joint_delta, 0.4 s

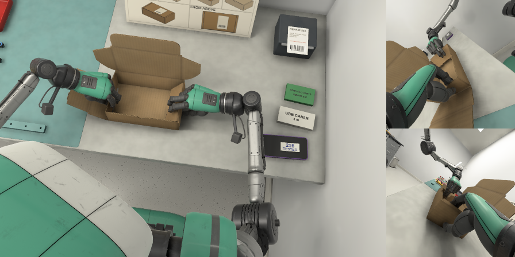R joints 24 22 -16 70 101 -82 -94, 463 -96 838, 3 61 -79, 0 79 62, 34, tips 15 24 124, 24 73 126, 7 73 126, -10 40 65, -22 39 59. L joints 28 36 -33 91 83 -70 -68, 455 113 840, 7 -17 -98, -4 98 -17, 0, tips 16 -42 123, 21 -53 125, 7 -54 125, -10 -43 56, -22 -41 51. Torso joints 306. Base. Camera 49 -169 1829, 34 2 -94, 14 -99 3

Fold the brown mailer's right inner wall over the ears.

R503514470554444531567497t500500500i500497500m499496499r500501503l500500500 L499498499495499502496500t506467481i498518491m497517489r500500500l500500500 B500500500
